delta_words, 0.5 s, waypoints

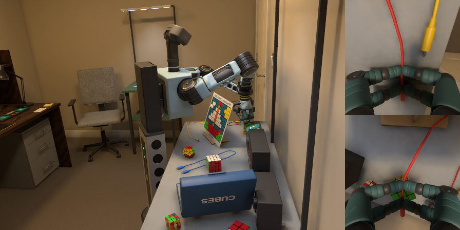R 381 613 1591, 0 100 0, -28 0 96, 0, tips 19 -5 109, 19 7 109, -19 7 109, -19 -7 109. L 441 707 1759, 4 100 -1, 13 0 99, 0, tips 19 6 109, 19 -8 109, -19 -8 108, -19 8 108. Base. Camera 701, -2 32 95, 100 8 0

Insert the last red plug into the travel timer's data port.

R up 1 tipaway 0t500507494i500489491m500490492r500510492 L up 29 away 1 tipaway 0t500496497i500506496m500505497r500495497 B500500500
